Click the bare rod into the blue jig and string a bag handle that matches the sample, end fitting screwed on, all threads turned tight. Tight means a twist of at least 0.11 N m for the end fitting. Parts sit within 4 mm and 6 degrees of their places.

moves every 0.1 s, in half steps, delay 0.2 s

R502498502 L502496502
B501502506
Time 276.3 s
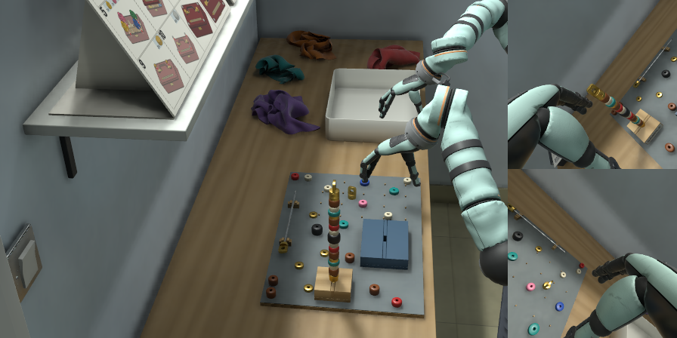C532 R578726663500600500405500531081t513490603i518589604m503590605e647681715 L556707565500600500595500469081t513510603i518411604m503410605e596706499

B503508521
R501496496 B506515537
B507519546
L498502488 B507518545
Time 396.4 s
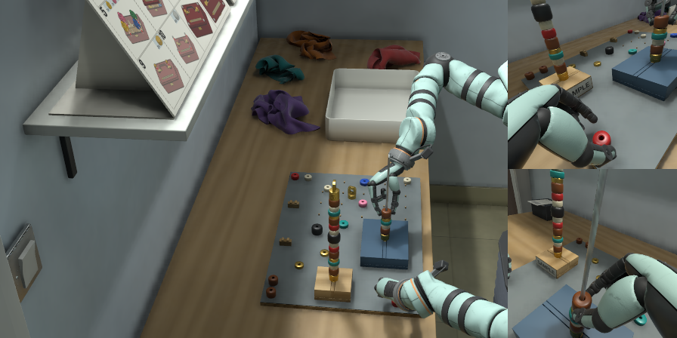C532 R561762614504582443400500493010t513522604i513551606m505538553e612718710 L562784561529581550586500449020t513483605i513439605m506463562e611726471

R468510579500516500500t500492500i500510500m500501503 Lt500495500i500505500
R463518584500518500500t500491500i500512500m500499505 Lt500495500i500505500
R461520585502520500500t500494500m500497505 Lt500494500i500505500
R461520585502520500500t500498500m500499506 Lt499494500i500505500
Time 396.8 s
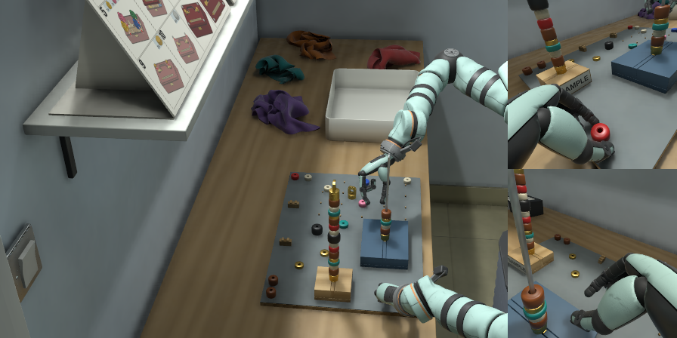C532 R556763628499582443400500502017t513518605i513557606m505538554e618718715 L562786561529582549586500449014t513480605i513444605m506463562e611727471

R461518583500518500500 L502494502t499497499i500502499
R461516585500518502500m500501504 L503474506t500493498i501505498
R464514586500518502500m500500502 L502448512t501490497i502509497m500500497
R466512588500518500500e514500508 L503424524500500502500t501493498i501507498
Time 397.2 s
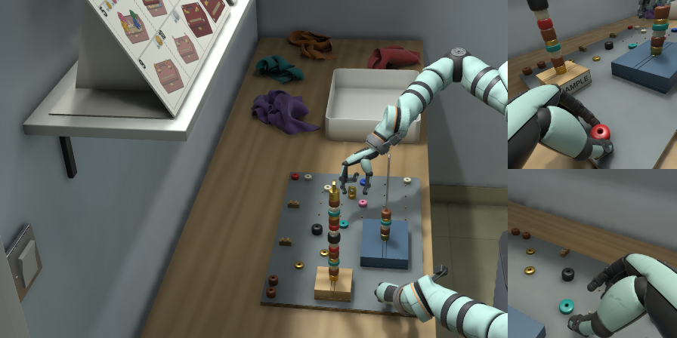C532 R546768646492582443401501515024t513514605i513564606m505537561e625720720 L562785562529582549586500449011t513478605i513446606m506463562e611727471

R465512586500518500500e509498504 L503408536t500495499i500506499
R465516586500518502500 L503404546t500494498i500507498m500500497
R470520579500516502500 L502404553t501492498i501508498
R480528557500510500500 L502406555502498500500t501491498i501509498m500500497
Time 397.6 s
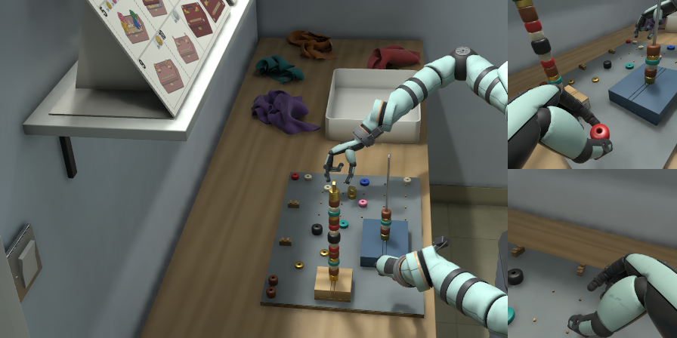C532 R537773668483582445405500530024t513514605i513564606m505537562e630721722 L562766569529582549586500449010t513477605i513446605m506463559e609722473

R488532533502506500500 L500406555t502490498i502510497
R496520513 L502406555t502489498i502511497m500500497
L502406555500498502500
L504406554t501489497m500500498
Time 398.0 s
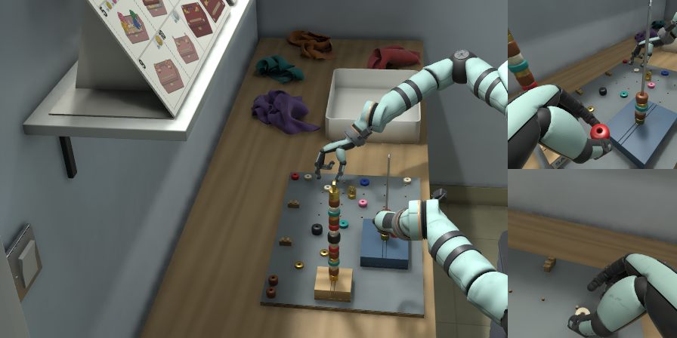C532 R533779677481582446406501535024t513514605i513564606m505537562e629723723 L562746581528582549587500450009t513477605i513447605m506463556e599720480

L503406557502496500500m500499498
L503410560502496500500
L504418566500496500500
L506428572500494500500
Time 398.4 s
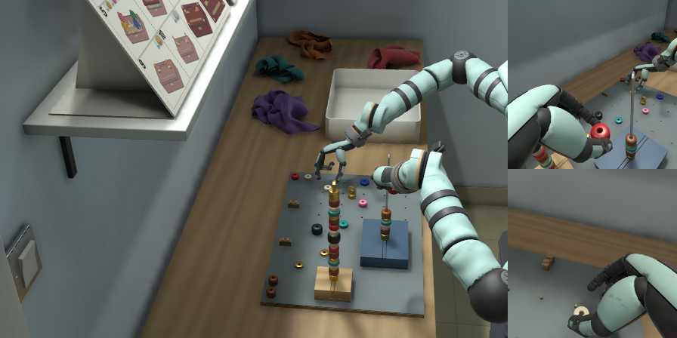C532 R533779677480582447406500535024t513514605i513564606m505537562e630723723 L562728592527582550588500452009t513476604i513447605m506463553e590716488

L506444572502494500500
L505476556502494502500
L504502534
L503508514t502492498i501509497
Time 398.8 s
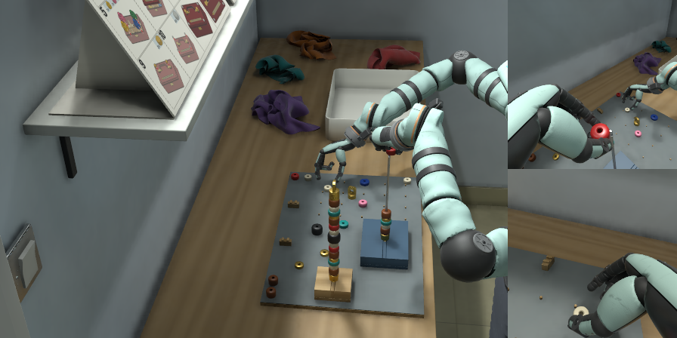C532 R533779677480582446406500535024t513514605i513564606m505537562e630723723 L562715608526582551589500455009t513476604i513447605m506462553e581707504

L502502502t501495499i500506498
R502496498 Lt501496499i500505498m500500502
L502498498500498500500i500505499m500501502
Lm500501503
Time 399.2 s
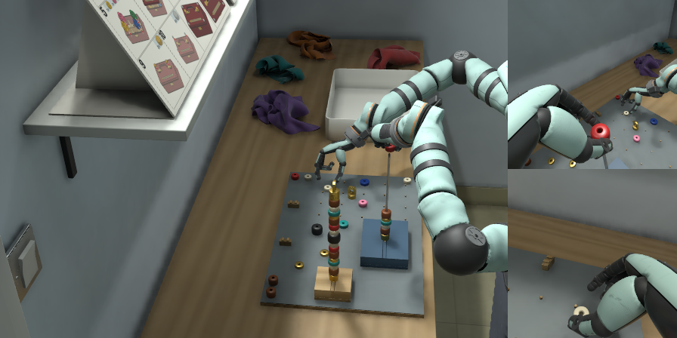C532 R533779677480582447406500535024t513514605i513564606m505537562e630723723 L562717611525582552590500456010t513477605i513446605m506462553e579707508

hold
hold
hold
R501496496 L504496497
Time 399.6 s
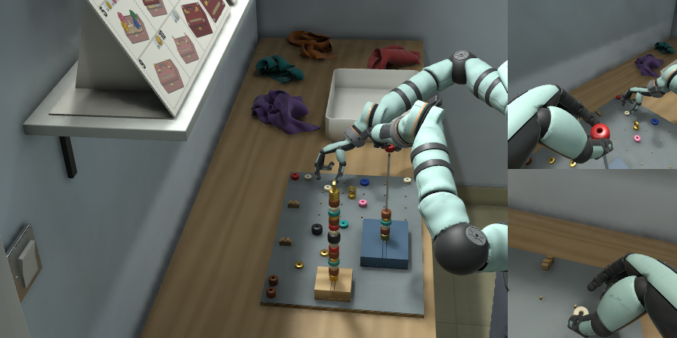C532 R533779677480582446406500535024t513514605i513564606m505537562e630723723 L562717611524582552590500457010t513477604i513446606m506463556e579707508

L503496495
R503496495
hold
hold
hold
